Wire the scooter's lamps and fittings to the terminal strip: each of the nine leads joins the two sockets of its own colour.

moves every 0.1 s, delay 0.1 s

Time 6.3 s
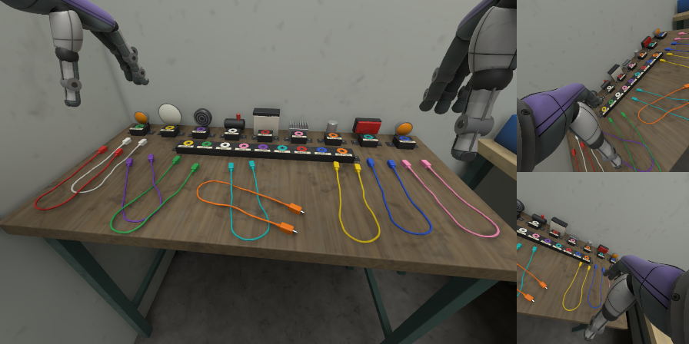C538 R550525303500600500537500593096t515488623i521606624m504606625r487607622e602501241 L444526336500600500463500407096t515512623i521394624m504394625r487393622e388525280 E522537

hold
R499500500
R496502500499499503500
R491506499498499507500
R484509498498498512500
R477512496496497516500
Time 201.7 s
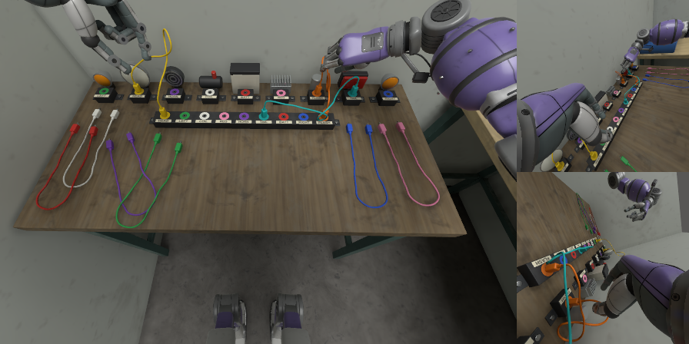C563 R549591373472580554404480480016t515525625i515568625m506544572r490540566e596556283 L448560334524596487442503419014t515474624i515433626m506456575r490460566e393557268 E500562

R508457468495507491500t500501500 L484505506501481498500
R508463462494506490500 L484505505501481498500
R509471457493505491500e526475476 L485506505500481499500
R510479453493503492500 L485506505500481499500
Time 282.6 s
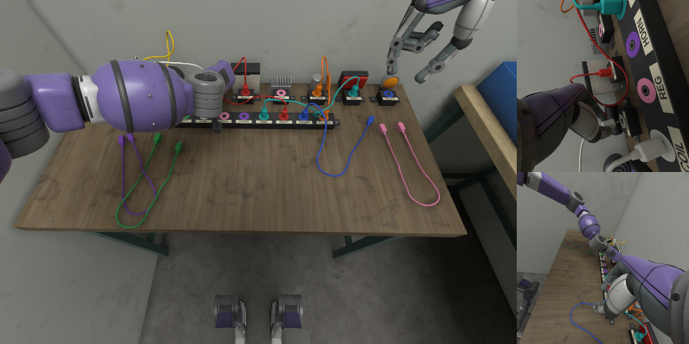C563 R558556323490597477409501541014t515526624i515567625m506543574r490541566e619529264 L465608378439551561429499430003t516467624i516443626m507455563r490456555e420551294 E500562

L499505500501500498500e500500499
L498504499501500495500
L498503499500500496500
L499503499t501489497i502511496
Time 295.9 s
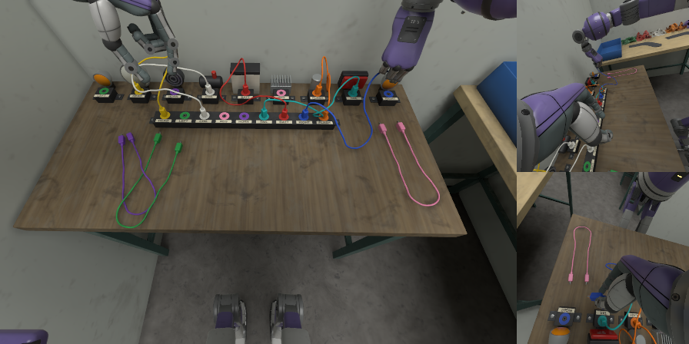C563 R582586361526590535465543417002t515535624i516558626m507545563r490543555e587527296 L461557323511597476409500458015t515474624i515432625m506457574r490460566e388520270 E500562

R506493507507516509500
R507494507507516509500
R508496508507515509500
R509497509508515509500
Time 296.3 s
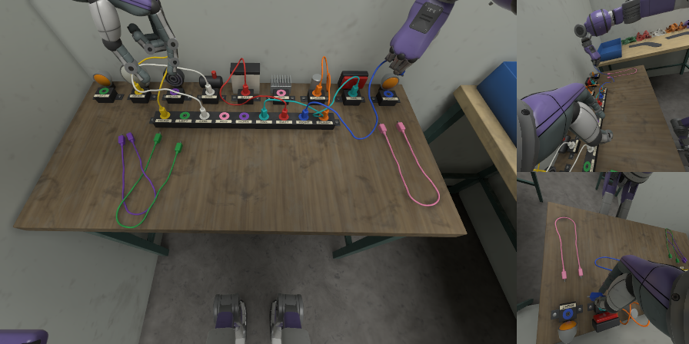C563 R584583364523589539441544432002t516535624i516558626m507545563r490543555e592527293 L461557323511597476409500458015t515474624i515432625m506457574r490460566e388520270 E500562

R510499509508515510500
R510501509507514510500e510502492
R510504509507514510500
R511506509508514511500
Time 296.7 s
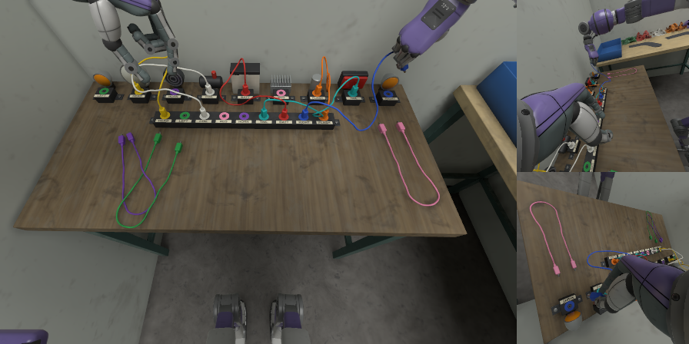C563 R588583368519588543422541452002t516535624i516558626m507545563r490543555e596528290 L461557323511597476409500458015t515474624i515432625m506457574r490460566e387520270 E500562

R511510508508513512500
R511511508508513512500
R510514507509513512500
R510516506509512513500
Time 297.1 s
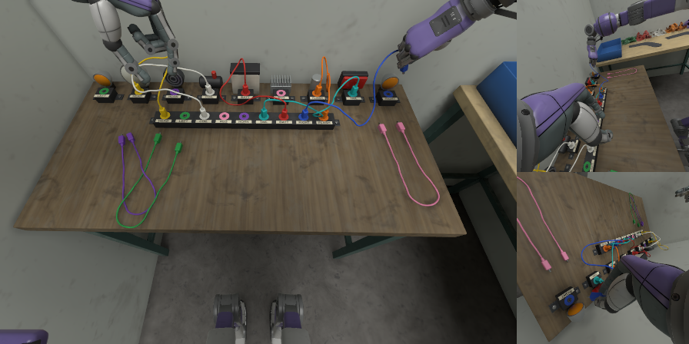C563 R593587372514586550408530473002t516535624i516558626m507545563r490543555e601533286 L461557323511597476409500458015t515474624i515432625m506457574r490460566e388520270 E500562

R509517505509511513500
R508519504509510514500
R508521503509510514500
R507522502508509513500
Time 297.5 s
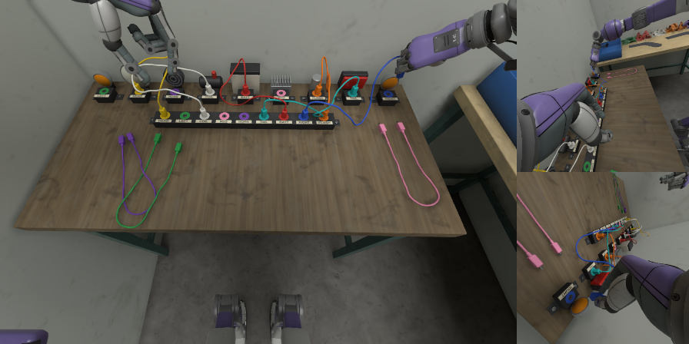C563 R596595374506580559401513492002t516535624i516558626m507545563r490543555e605540281 L461557323511597476409500458015t515474624i515432625m506457574r490460566e388520270 E500562

R506523501506506509500
R504523501504504506500
R501515501t502521492
hold
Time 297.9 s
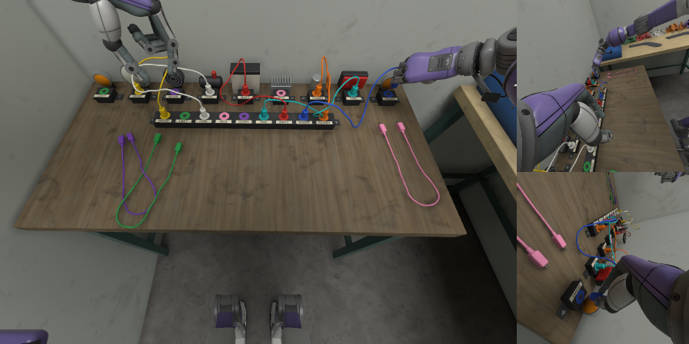C563 R598604375501576565400501501002t516535624i516558626m507545563r490543555e605548278 L461557323511597476409500458015t515474624i515432625m506457574r490460566e388520270 E500562

hold
R500500500
hold
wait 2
R500502500
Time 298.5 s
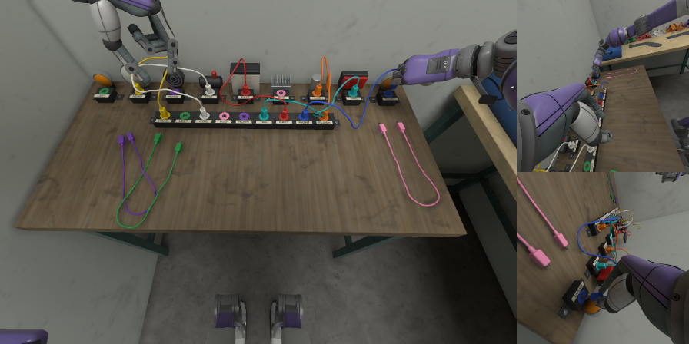C563 R598605375501576565400501501001t515535624i516558626m507545563r490543555e605549278 L461557323511597476409500458015t515474624i515432625m506457574r490460566e388520270 E500562

R501505501
R501507502
R500506501
R500506500
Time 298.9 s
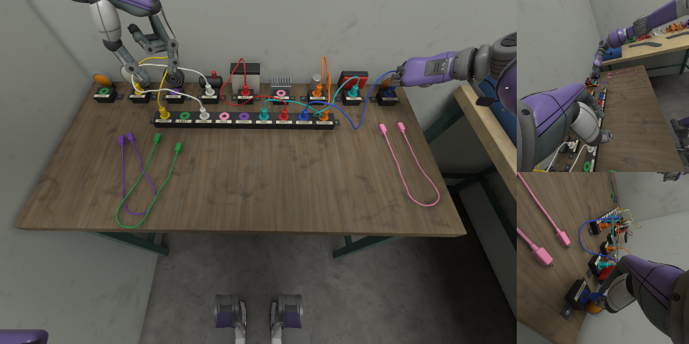C563 R598607376501576565400501501001t515535624i516558626m507545563r490543555e604550279 L461557323511597476409500458015t515474624i515432625m506457574r490460566e388520270 E500562

R501506500
R502506500
R503505500
R503504500
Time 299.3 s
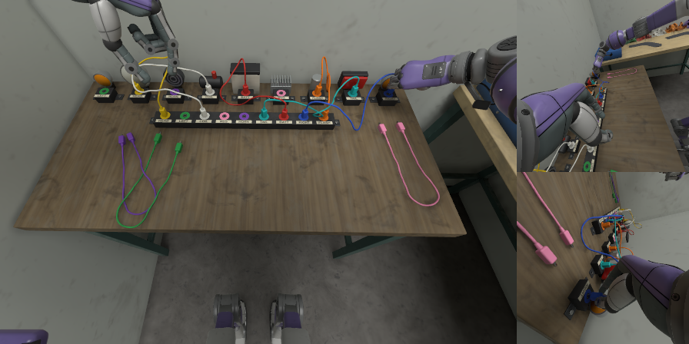C563 R599609376501576565400501501001t515536624i516559626m507545563r490543555e602551280 L461557323511597476409500458015t515474624i515432625m506457574r490460566e388520270 E500562

hold
hold
hold
hold
R502505501t504530487i506471486r500500501
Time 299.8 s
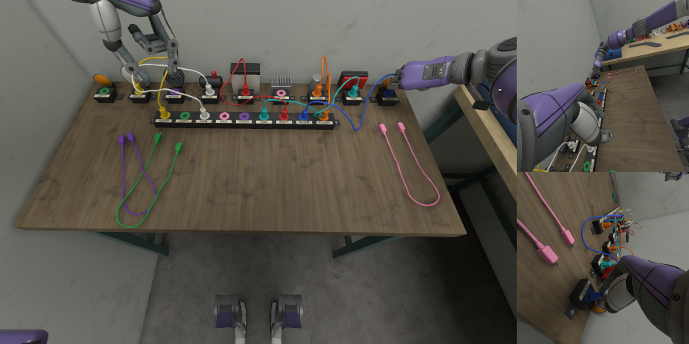C563 R599609376501576565400501501001t515536624i516559626m507545563r490543555e602551281 L461557323511597476409500458015t515474624i515432625m506457574r490460566e388520270 E500562

R503506501t505535483i507465481
R503507500t505536482i508465480
R504508500
R504510500i508464480r500500499
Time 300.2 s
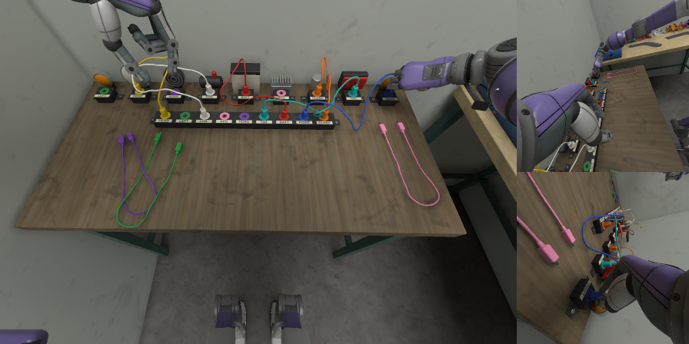C562 R599609376501576565400500501000t515536624i516559626m507545563r490543556e601552282 L461557323511597476409500458015t515474624i515432625m506457574r490460566e388520270 E500562

R505511500
R505512500
R506511500
R508512500
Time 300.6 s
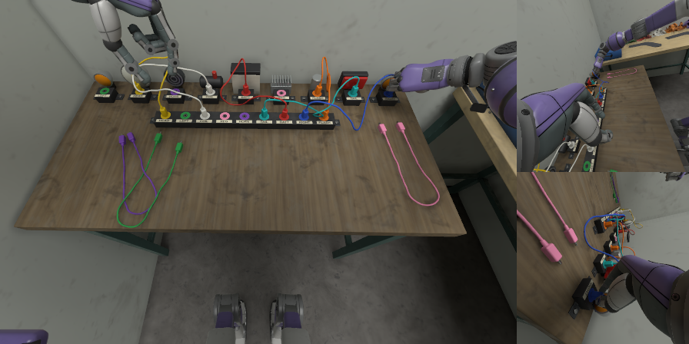C562 R600611377500576565400500500000t515537624i516559626m507545563r490543555e599552284 L461557323511597476409500458015t515474624i515432625m506457574r490460566e388520270 E500562

R508513501
hold
hold
R505511500
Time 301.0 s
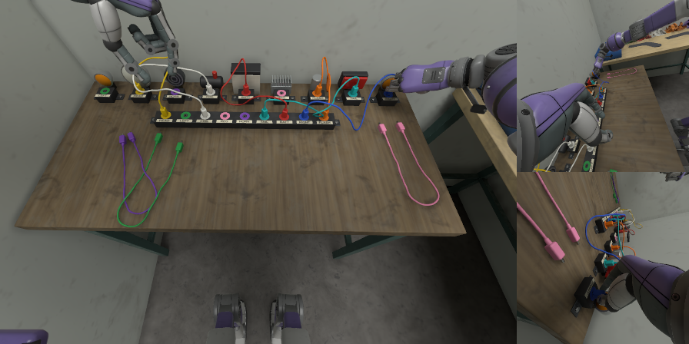C562 R601611377500575566400499500000t513541623i515563626m507545563r490543555e596552287 L461557323511597476409500458015t515474624i515432625m506457574r490460566e388520270 E500562

R505511500
hold
hold
R502504500
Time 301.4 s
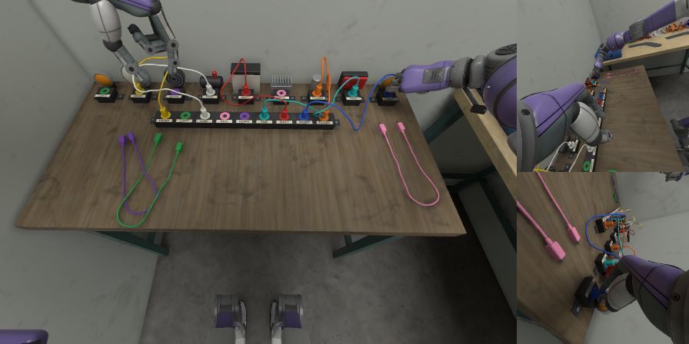C562 R601611377500575566400499500000t513542622i515564626m507545563r490543555e596552287 L461557323511597476409500458015t515474624i515432625m506457574r490460566e388520270 E500562

R500498499t507529484
R499497499t505521490i506468486m500500502r500499502
Rt502503498i502486495m500497505r500497506
Rt501490501i500500499m499499509r500499507
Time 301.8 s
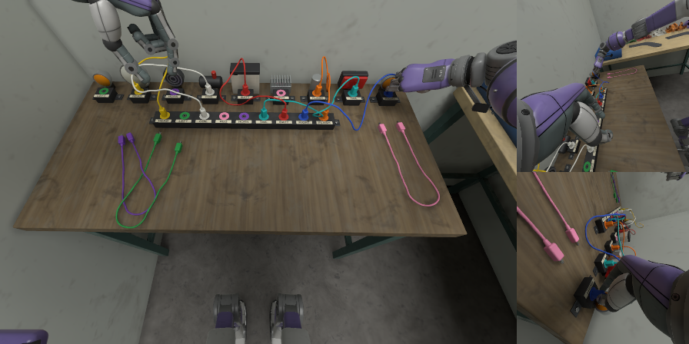C563 R600611376501576565400501501000t514541623i515563626m507545563r490543556e600552282 L461557323511597476409500458015t515474624i515432625m506457574r490460566e387520270 E500562

Rt500489501i500503499r500498508
Rt500490501m500501505
Rt500495501r500499503
Rm500500502
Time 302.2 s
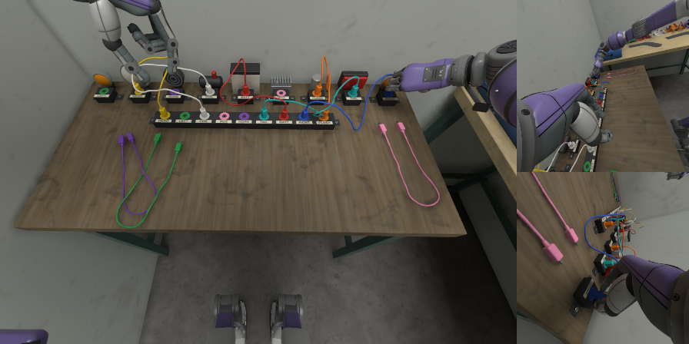C563 R600610376501576565400501501010t515530624i515565625m506544572r490540565e600552282 L461557323511597476409500458015t515474624i515432625m506457574r490460566e388520270 E500562

R500498500t500498500i500502500e503495499
R500487498
R499473495
R496459491500501501500
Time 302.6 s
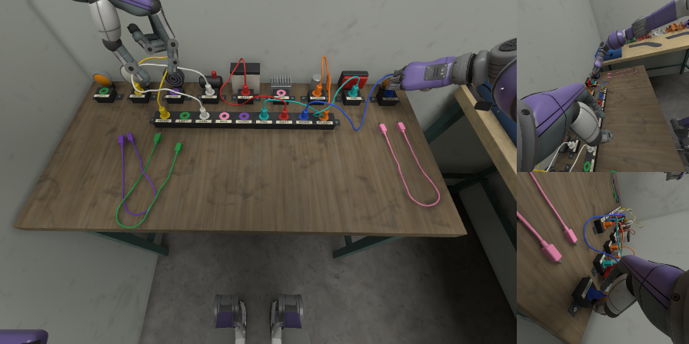C563 R600608375502576565400501501014t515527624i515567625m506544574r490540566e603550280 L461557323511597476409500458015t515474624i515432625m506457574r490460566e388520270 E500562

R494452488499504501500
R492454487497509503500
R490463487495514506500
R489472488494517507500e516479479
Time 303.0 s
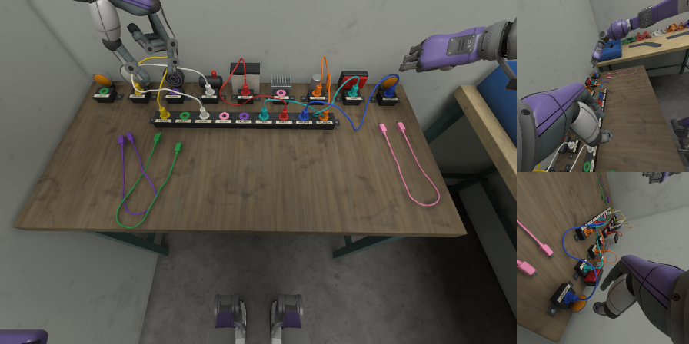C563 R598589371505577563400500508015t515526624i515567625m506544574r490540566e614541270 L461557323511597476409500458015t515474624i515432625m506457574r490460566e388520270 E500562

R490478489494517507500e512482482
R491484490495517507500
R492488491495518507500
R493491491495518507500
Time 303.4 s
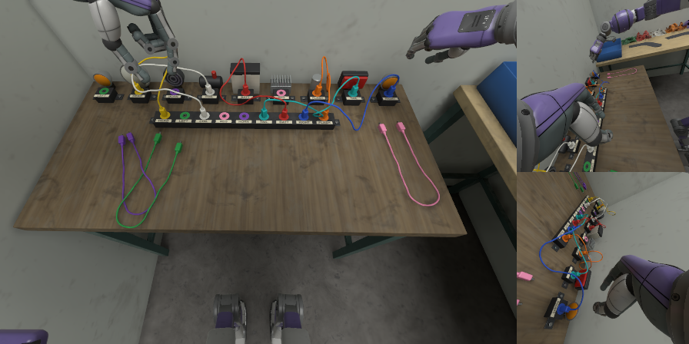C563 R594579366512583555406492533015t515526624i515568625m506544574r490540566e620534261 L461557323511597476409500458015t515474624i515432625m506457574r490460566e388520270 E500562

R493493491495518507500
R494495492495518507500
R494496492495518508500
R495498492495517508500
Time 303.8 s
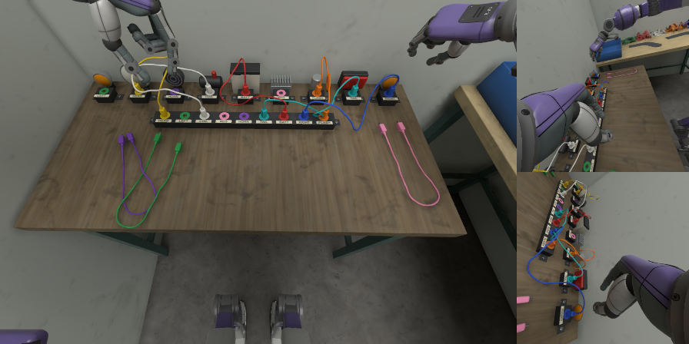C563 R592576362517588545419487557015t515526624i515568625m506544574r490540566e622531257 L461557323511597476409500458015t515474624i515432625m506457574r490460566e388520270 E500562

R496499492495517507500
R496501492495518508500
R496501493496518508500
R497502493497518508500
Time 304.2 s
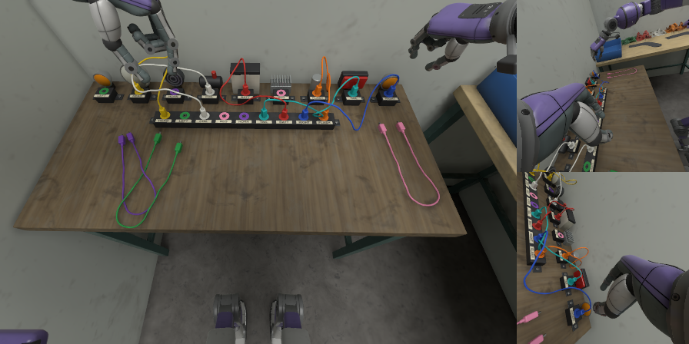C563 R590576358517592534438484577015t515526624i515568625m506544574r490540566e623530255 L461557323511597476409500458015t515474624i515432625m506457574r490460566e388520270 E500562

R497502494497518508500
R497504493497518509500
R497504493497518509500
R499504493497517509500
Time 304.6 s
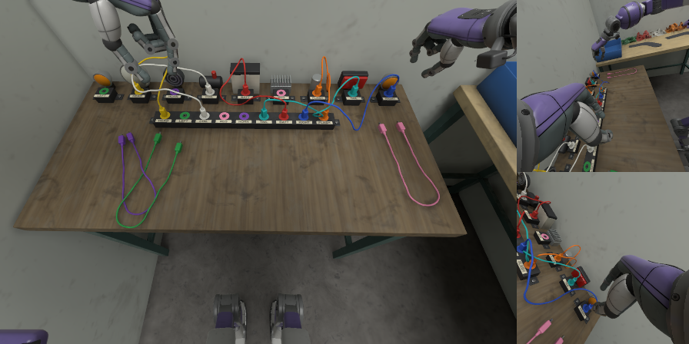C563 R588577355514596525463481591015t515526624i515568625m506544574r490540566e623530253 L461557323511597476409500458015t515474624i515432625m506457574r490460566e388520270 E500562

R499504494498517509500
R499505493498518509500e500498500
R499506493499518509500
R499506494499517509500
